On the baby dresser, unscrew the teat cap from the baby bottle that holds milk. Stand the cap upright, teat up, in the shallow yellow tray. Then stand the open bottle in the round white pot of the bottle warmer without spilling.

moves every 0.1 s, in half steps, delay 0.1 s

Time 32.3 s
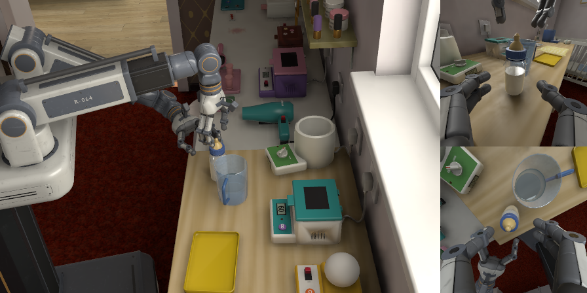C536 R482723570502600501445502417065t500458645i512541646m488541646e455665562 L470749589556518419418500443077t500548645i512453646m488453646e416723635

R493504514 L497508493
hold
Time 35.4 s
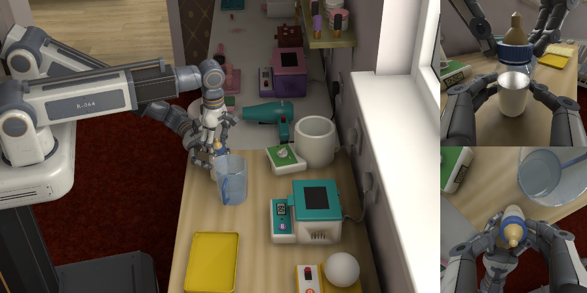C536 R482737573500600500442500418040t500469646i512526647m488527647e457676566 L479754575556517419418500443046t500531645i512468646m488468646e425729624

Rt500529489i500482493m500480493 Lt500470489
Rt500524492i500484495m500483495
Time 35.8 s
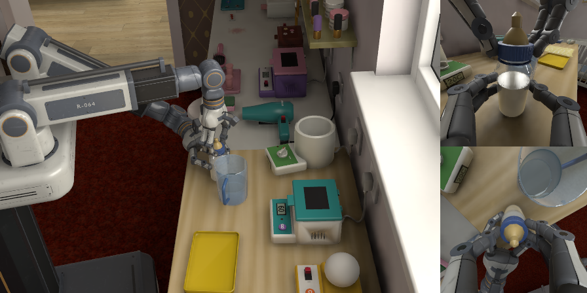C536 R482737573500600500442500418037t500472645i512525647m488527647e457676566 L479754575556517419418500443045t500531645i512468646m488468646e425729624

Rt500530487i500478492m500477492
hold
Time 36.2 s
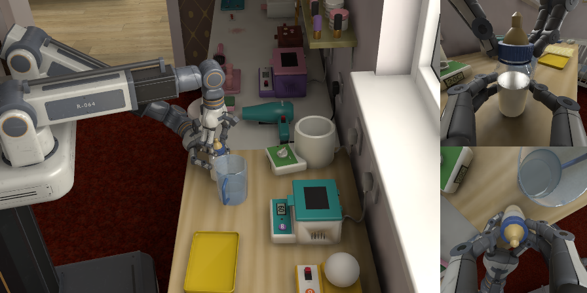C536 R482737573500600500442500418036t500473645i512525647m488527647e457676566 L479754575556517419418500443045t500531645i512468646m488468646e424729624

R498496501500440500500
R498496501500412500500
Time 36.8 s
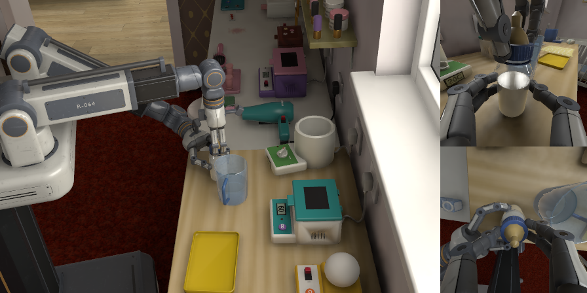C536 R482737573499600500525500403036t500473645i512525647m488527647e457676567 L479754575556517419418500443045t500531645i512468646m488468646e424729624

R498496501502388499500t500528489i500479493m500478493
R498496501500390500500t500529488i500478492m500477492
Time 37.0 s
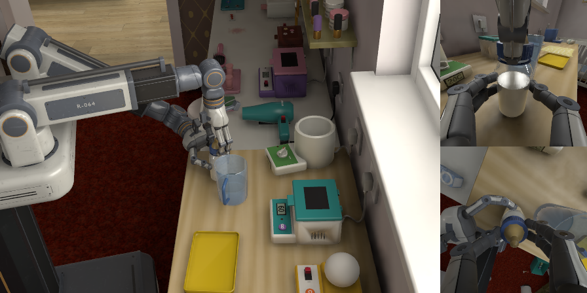C536 R482737573500600500561500421036t500472645i512525647m488527647e457676567 L479754575556517419418500443045t500531645i512468646m488468646e425729624

R498496501500390500500
R496496500502390499500
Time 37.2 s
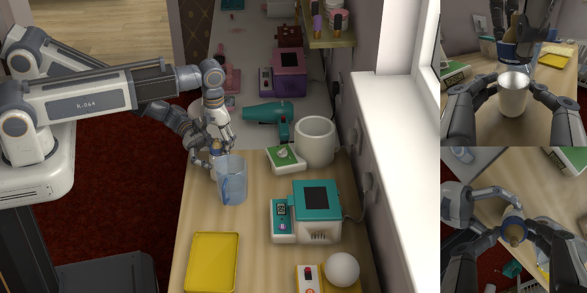C536 R482737573500600499586500449036t500473645i512525646m488527647e457676567 L479754575556517419418500443045t500531645i512468646m488468646e425729624

R496496500503390501500
R497496499501390502500
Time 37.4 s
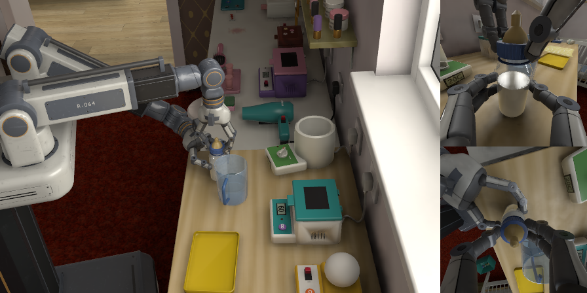C536 R481737573500600500599500486036t500473645i512525646m488527647e457676567 L479754575556517419418500443045t500531645i512468646m488468646e425729624

R497496499500388500500
R497496499502388499500
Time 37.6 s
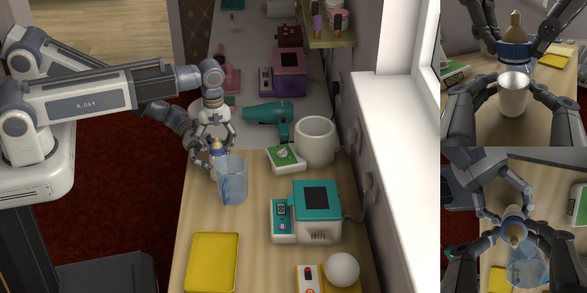C536 R481737573500600500597500525036t500473645i512525646m488526646e457676567 L479754575556517419418500443045t500531645i512468646m488468646e425729624

R497496499501390502500
R497496499501390502500
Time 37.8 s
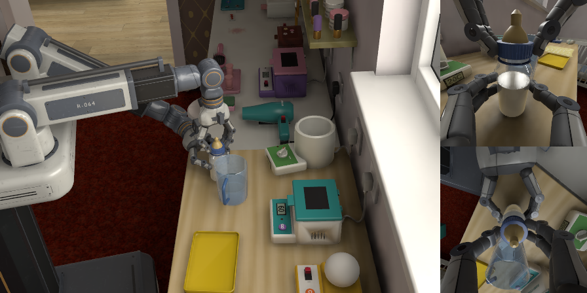C536 R481737573500600500580500561036t500473645i512525646m488526646e456676567 L479754575556517419418500443045t500531645i512468646m488468646e425729624

R497496499500390500500
R497496499500390500500
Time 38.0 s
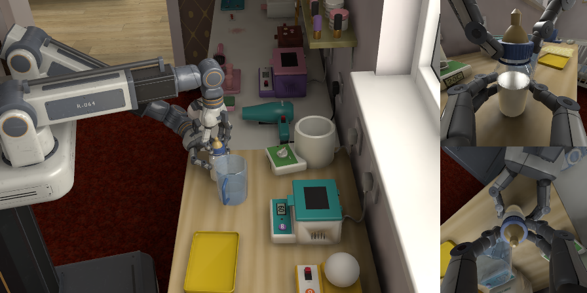C536 R481737573500600500542500591036t500473645i512525646m488526646e456676566 L479754575556517419418500443045t500531645i512468646m488468646e425729624

R497496499500390500500
R499496498501388502500
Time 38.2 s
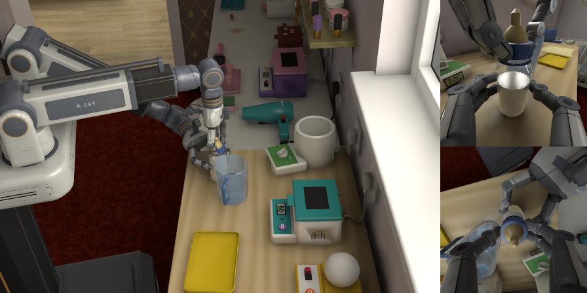C536 R481737573500600500514500599036t500473645i512525646m488526646e456676566 L479754575556517419418500443045t500531645i512468646m488468646e425729624

R499496498501388502500
R499496498500390500500
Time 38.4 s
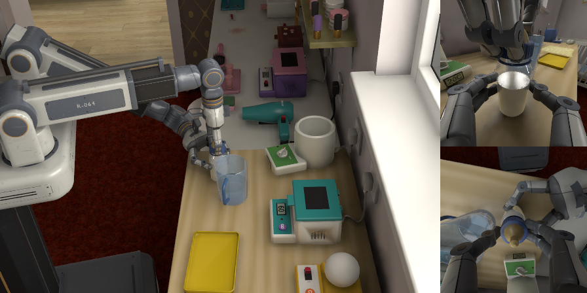C536 R481737573499600500465500594036t500473645i512525646m488526646e457676566 L479754575556517419418500443045t500531645i512468646m488468646e425730624

R499496498502390499500
R499496498502390499500
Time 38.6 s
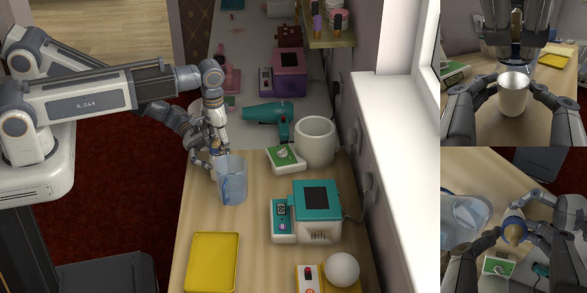C536 R481737573500600500440500580036t500473645i512525646m488526646e457676566 L479754575556517419418500443045t500531645i512468646m488468646e425730624

R499496498500400500500
R498496501500422500500
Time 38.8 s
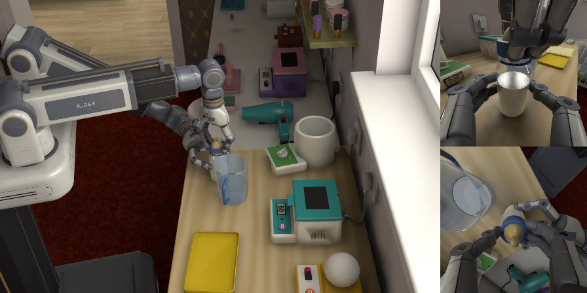C536 R481737572500600500414500551036t500473645i512525646m488526646e457676566 L479754575556517419418500443045t500531645i512468646m488468646e425730624

R498494501500450500500
R498488501500476500500
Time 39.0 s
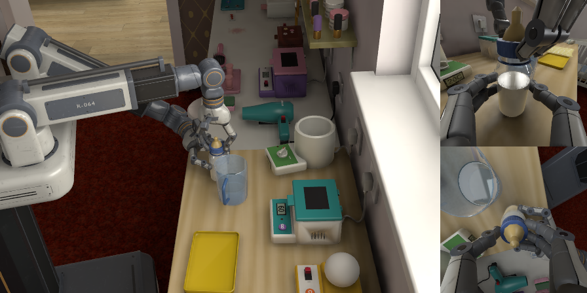C536 R481736573500600500403500526036t500473645i512525646m488526646e457675566 L479754575556517419418500443045t500531645i512468646m488468646e425729624

R497488499
R498492501
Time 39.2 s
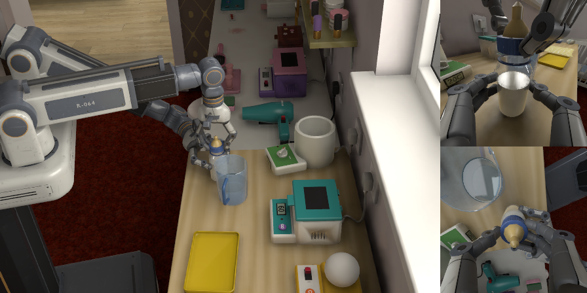C536 R481735573500600500403500523036t500473645i512525646m488526646e457675566 L479754575556517419418500443045t500531645i512468646m488468646e425729624

hold
hold
hold
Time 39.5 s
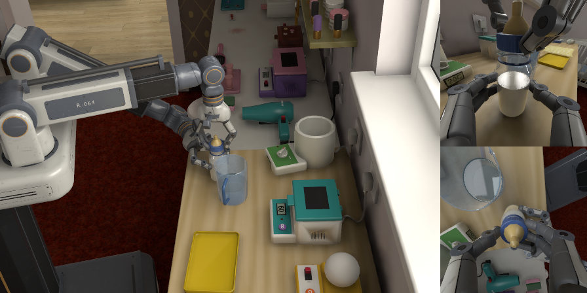C536 R481735573500600500403500523036t500473645i512525646m488526646e457674566 L479754575556517419418500443045t500531645i512468646m488468646e425729624

R499488498
R498478496500502500500
R497464488500504500500
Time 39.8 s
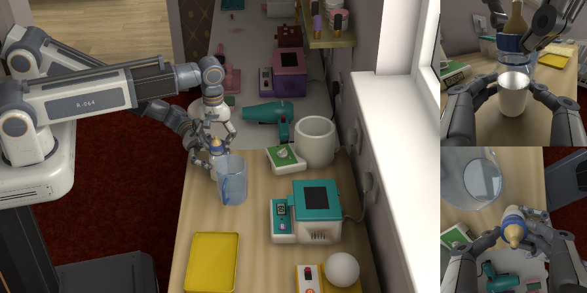C536 R481734573500600500403500523036t500473645i512525646m488526646e457674566 L479754575556517419418500443045t500531645i512468646m488468646e425729624

R497456473500508500500 Lt500477493i500519496m500518496
R493456442500518500500 Lt500492498i500507499m500506499
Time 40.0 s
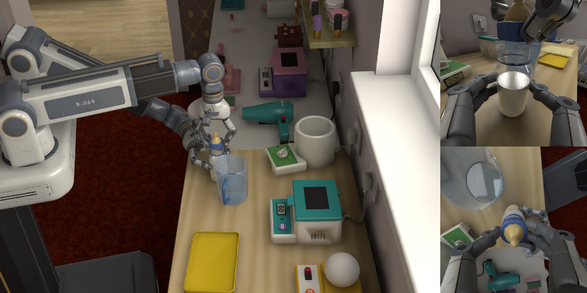C536 R481730571500600500403500525036t500473645i512525646m488526646e457669564 L479754575556517419418500443045t500531645i512468646m488468646e425729624

R492466414500528500500 Lt500501500i500499500m500499500
R489476393500534500500 L499498498t500502500i500498500m500498500
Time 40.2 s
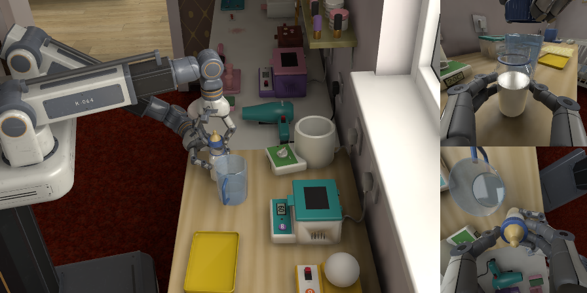C536 R481726564500600500405500532036t500473645i512525646m488526646e456667557 L479754575556517419418500443047t500532645i512467646m488467646e425730624

R488486387500536500500 Lt500503500i500497500m500497500
R489500384500538500500 L500496500503498501500t500503500i500496500m500496500
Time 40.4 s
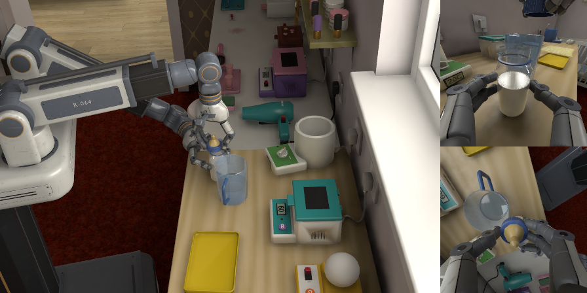C536 R480724553500600500410499543036t500473645i512525646m488526646e455665547 L479754575556517419418500443050t500534645i512466646m488466646e425730624

R489514384498538501500 L498492501506498504500t500510500i500492500m500492500
R489530389498536501500 L498486501510496507500t500508500i500494500
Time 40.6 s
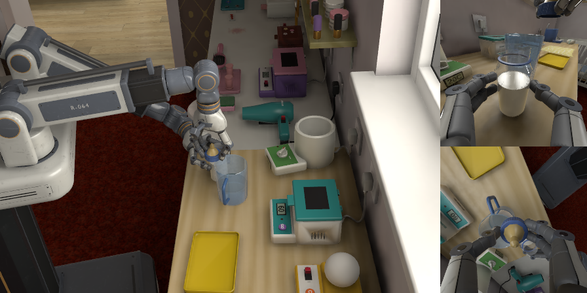C536 R479724544500600501415499552036t500473645i512525646m488526646e454666543 L479754575556517419418500443053t500535645i512464646m488465646e425729624

R489540393497536499500 L497480499513494509500i500496500m500496500
R490548395497536499500 L497476499520492515500
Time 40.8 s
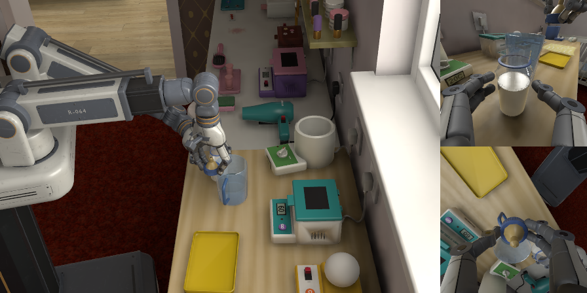C536 R478728529499600501425499566036t500473645i512525646m488526646e453670529 L479753575557523421419500442065t500542645i512459647m488459646e423724622

R490550395498536501500 L497470499526490519500
R489554398500534500500 L499466498527488521500
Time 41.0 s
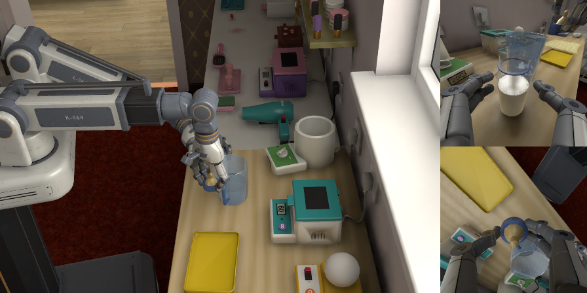C536 R478732521500600500431500573036t500473645i512525646m488526646e453672525 L479752575557529423420499440066t500542645i512459646m488459646e423721622

R489558399500534500500 L499466498527488521500
R491560403497536499500 L499466498527488521500
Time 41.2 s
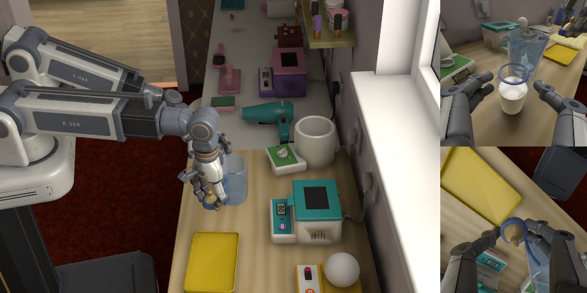C536 R476740507499600501443499582036t500473645i512525646m488526646e452679511 L479748574557544431423499436067t500543645i512459646m488459646e422708617

R491562407497534499500 L499468498525488522500t500496500i500503500m500503500
R491562418498530501500 L499472498522490519500t500494500i500504500m500504500
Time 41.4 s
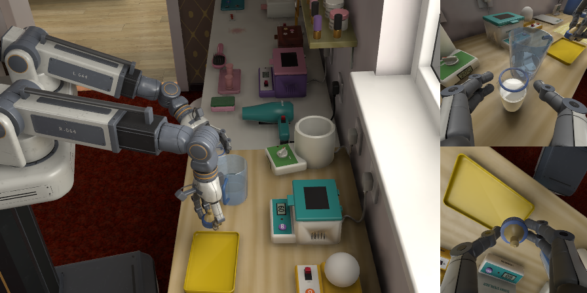C536 R476746497500600501455499589036t500473645i512525646m488526646e452685504 L479745574556554437426500433066t500543645i512459646m488459646e422701614

R492560433500526500500 L498478501517492514500t500497500i500503500m500503500
R496554462500520500500 L499486503511494510500t500494500i500505500m500505500
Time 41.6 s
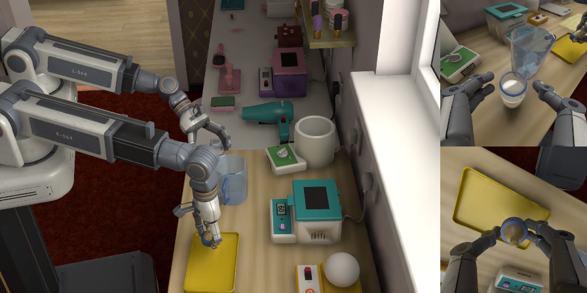C536 R475753489499600501464499593036t500473645i512525646m488526646e453690497 L479743574554562443428500431060t500539645i512461647m488461646e422696611

R496546486497512499500 L499490503506496508500t500501500i500501500m500501500
R497532499
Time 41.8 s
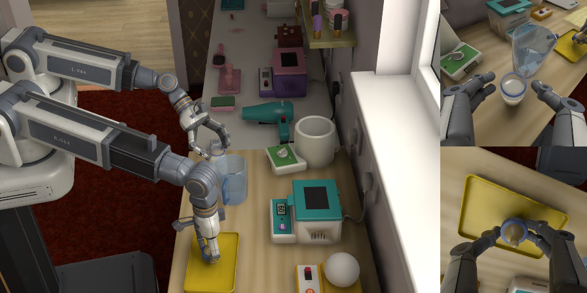C536 R475758486499600501469498595036t500473645i512525646m488526646e453693496 L479742574553565446429500430058t500538645i512462647m488462646e423695611

R499518503
R499506503500500500500 Li500499500m500499500
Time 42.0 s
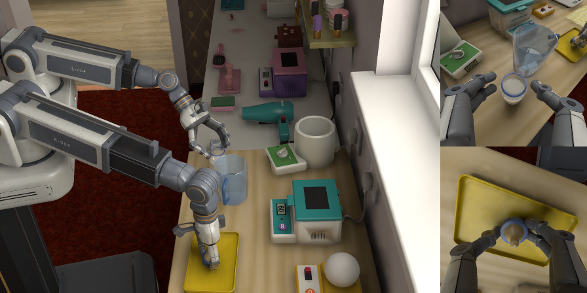C536 R475762485500600500471500596036t500473645i512525646m488526646e452696496 L479742575552567447430499429057t500538645i512463647m488463646e423694610

hold
hold
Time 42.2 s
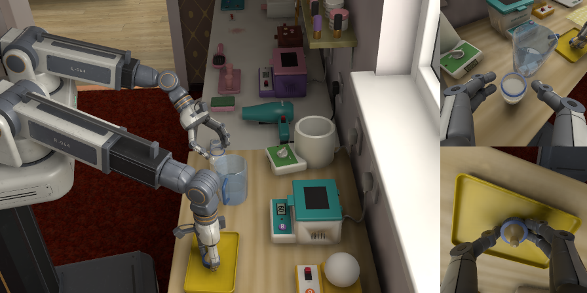C536 R475762485500600500471500596036t500473645i512525646m488526646e452697496 L479742575552567447429499429059t500539645i512463647m488463646e423694610

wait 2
Rt500515496i500489497m500488497 L497500499t500495500i500505500m500505500
Rt500501500i500499500m500499500 L497502499
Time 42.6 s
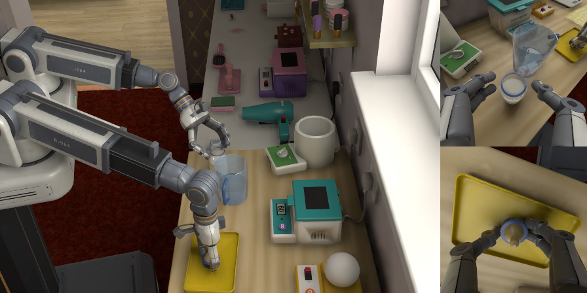C536 R475762485500600500471500596036t500473645i512525646m488526646e452697496 L479742575552567447429499429059t500539645i512463647m488463646e423694610

R498500501t500498500i500501500m500501500 L497502499i500505500m500505500
Rt500497500i500502500m500502500 Lt500496500i500505500m500505500
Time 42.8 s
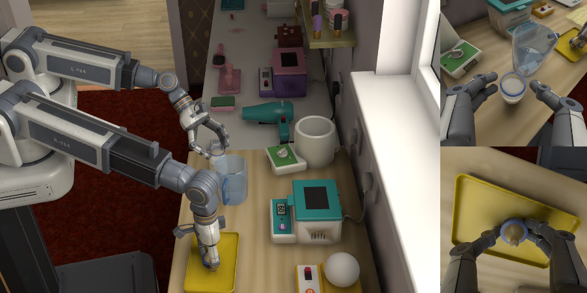C536 R475762485500600500471500596039t500471645i512527647m488528646e452697496 L479742574552567447429499429051t500535645i512467647m488467646e423695610

R500498500t500497500i500504500m500504500 Lt500496500i500505500m500505500
R499494503t500492500i500510500m500509500 L498498501t500496500i500505500m500505500
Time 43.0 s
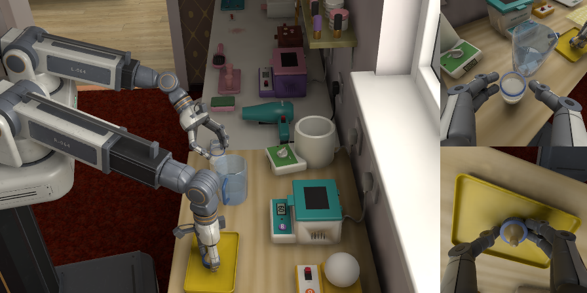C536 R475762485500600500471500596042t500469645i512528646m488529646e452696496 L479742574552567447429499429046t500533645i512470647m488469646e423695610

R499492503t500489500i500513500m500511500 Lt500496500i500505500m500505500
R498490501t500492500i500508500m500508500 Lt500496500i500505500m500499500
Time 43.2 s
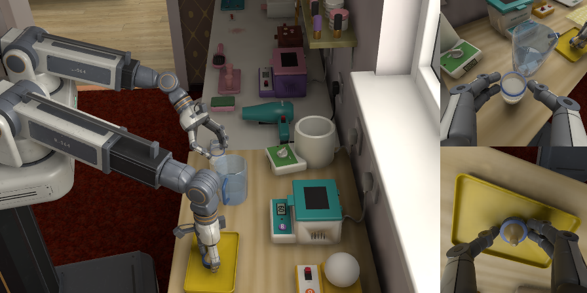C536 R475762486499600500471500596050t500465645i512533647m488533646e453696496 L479742574552567447429499429042t500531645i512472647m488471646e423695610

Rt500497500m500503500 Lt500496500i500505500
Lt500496500i500505500
